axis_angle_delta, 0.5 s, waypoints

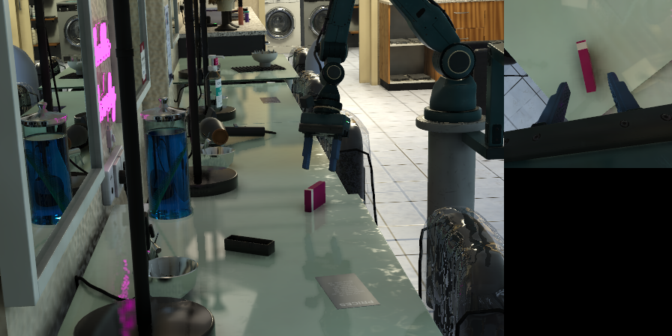R 343 107 839, 19 36 -91, 87 -49 0, 56. Camera 555 2019 1309, -3 -97 -24, -100 4 -4

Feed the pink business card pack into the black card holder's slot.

position: 0.5 1.1 -2.0; rotation: 0.08 -0.72 0.69 0.1; gripper: 4.1
